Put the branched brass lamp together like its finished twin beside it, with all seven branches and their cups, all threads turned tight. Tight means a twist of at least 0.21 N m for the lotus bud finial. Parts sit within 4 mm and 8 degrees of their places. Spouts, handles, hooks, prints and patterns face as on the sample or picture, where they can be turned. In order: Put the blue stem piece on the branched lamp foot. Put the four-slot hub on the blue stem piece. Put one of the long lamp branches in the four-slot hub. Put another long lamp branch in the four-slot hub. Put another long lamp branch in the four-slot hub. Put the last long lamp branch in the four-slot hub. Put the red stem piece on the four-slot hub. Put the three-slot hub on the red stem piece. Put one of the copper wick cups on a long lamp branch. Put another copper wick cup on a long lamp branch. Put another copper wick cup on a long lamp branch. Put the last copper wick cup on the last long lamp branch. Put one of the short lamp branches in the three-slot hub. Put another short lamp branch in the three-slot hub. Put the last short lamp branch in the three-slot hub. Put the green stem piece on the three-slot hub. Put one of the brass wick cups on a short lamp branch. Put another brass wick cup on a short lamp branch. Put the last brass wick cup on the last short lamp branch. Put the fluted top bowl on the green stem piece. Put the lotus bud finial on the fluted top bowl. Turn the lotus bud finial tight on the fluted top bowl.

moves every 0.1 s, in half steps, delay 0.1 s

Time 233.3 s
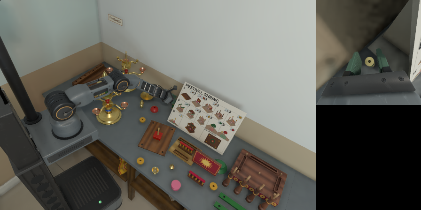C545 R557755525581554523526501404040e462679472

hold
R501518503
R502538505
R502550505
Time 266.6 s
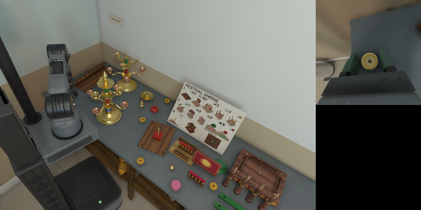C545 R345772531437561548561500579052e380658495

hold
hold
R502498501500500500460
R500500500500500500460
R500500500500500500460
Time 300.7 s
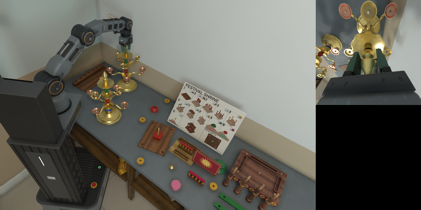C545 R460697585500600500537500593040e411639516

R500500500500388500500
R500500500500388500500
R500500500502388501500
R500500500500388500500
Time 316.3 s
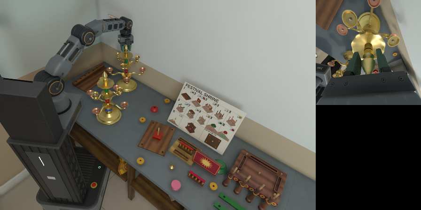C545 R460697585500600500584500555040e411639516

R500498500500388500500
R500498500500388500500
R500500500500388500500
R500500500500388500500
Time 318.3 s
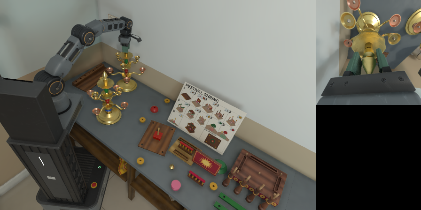C545 R460697585500600500487500401040e411639516

R500500500500396500500
R500498500500434500500
R500500500500474500500
hold
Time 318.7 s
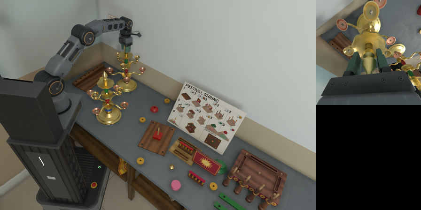C545 R460697585500600500561500421040e411640516

R500500500500500500493
hold
hold
hold
hold
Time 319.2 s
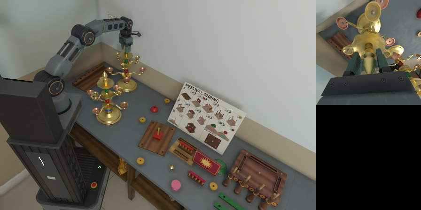C545 R460697585500600500563500422038e411640516

R498500499500500500493
hold
R497500501
R497500501500508500500
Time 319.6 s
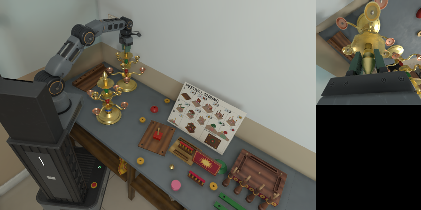C545 R460697584500600500563500422031e411639516

R497500501500546500493
R497500501500588500504
R497500501500608500500
R497500501500612500500
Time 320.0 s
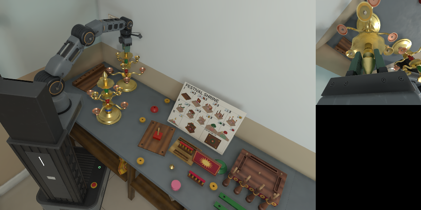C545 R460697584500600500544500410031e411639516

R496500503500614500500
R496500503500614500500
R498500503500614500500
R498500503500614500500
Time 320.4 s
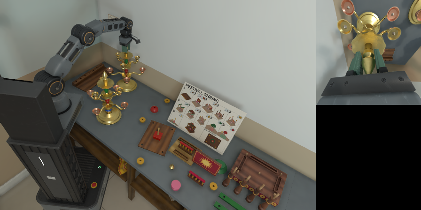C545 R460697584500600501465501406031e411639516

R498500503500614500500
R498500503499612502500
R498500503499612502500
R498500503500614500500
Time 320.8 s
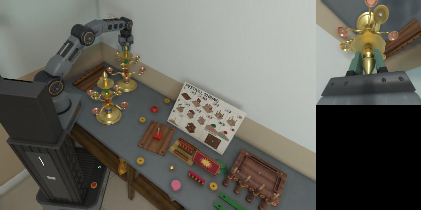C545 R460697584500600501404500471031e411639516

R500500504500614500500
R500500504500614500500
R500500504500614500500
R500500504500614500500
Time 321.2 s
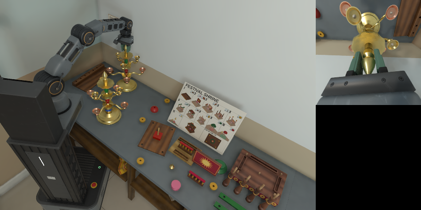C545 R460697584500600500413500550031e411639516

R500498504500614500500
R500498504500614500500
R500498504500614500500
R501498503498612499500
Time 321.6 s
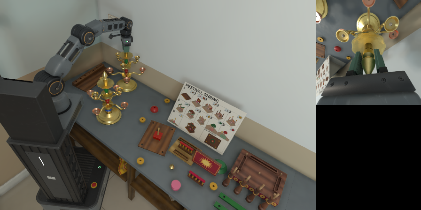C545 R460697584500600500478499598031e411639516

R501498503498612499500
R501498503498614499500
R501498503500614500500
R501498503500614500500
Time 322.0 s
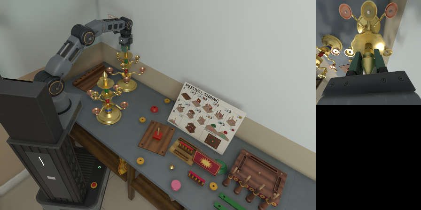C545 R460697584500600500556500583031e411639516

R499498502500614500500
R499498502500614500500
R499498502500612500500
R499498502500604500500
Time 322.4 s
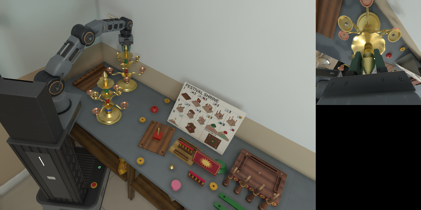C545 R460697585500600501599500515031e411639516

R499498502500568500500
hold
hold
hold
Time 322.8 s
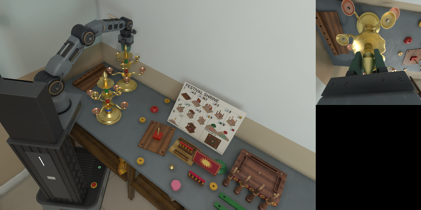C545 R460697585500600501594500465031e411639516

R499498502500500500510
R499498502500500500509
hold
hold
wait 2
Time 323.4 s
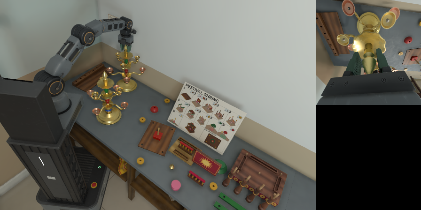C545 R460697585500600501594500465040e411639516

R501500498500474500500
R500500500500432500500
R500500500500400500500
R500500500500388500500
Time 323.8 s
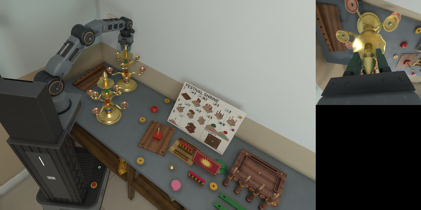C545 R460697585500600501598500478040e411639516

R498500499500388500500
R500500500500388500500
R500500500500388500500
R500500500500388500500
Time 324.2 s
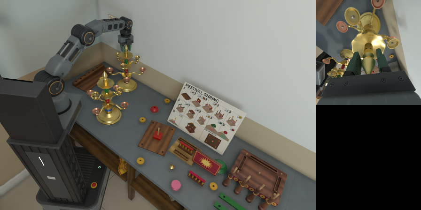C545 R460697585500600500578500563040e411639516

R500500500500388500500
R500498500500388500500
R500500500500388500500
R500500500500388500500
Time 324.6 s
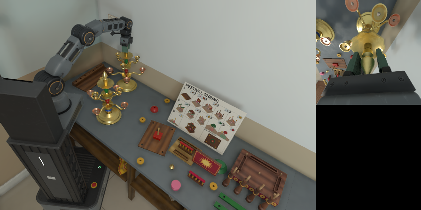C545 R460697585500600500507500600040e411639516

R500500500500388500500
R500500500500388500500
R500500500500388500500
R500500500500388500500
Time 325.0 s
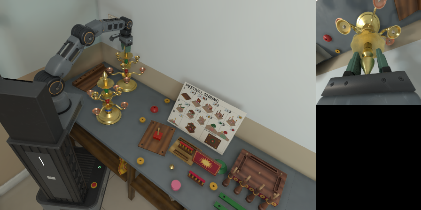C545 R460697585500600500439500580040e411639516

R500500500500388500500
R500500500500388500500
R500498500500388500500
R500498500500388500500
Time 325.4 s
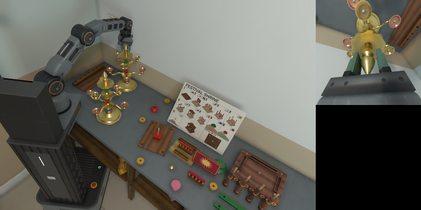C545 R460697585500600500400500500040e411639516

R500500500500388500500
R500500500500388500500
R500500500500388500500
R500500500500388500500
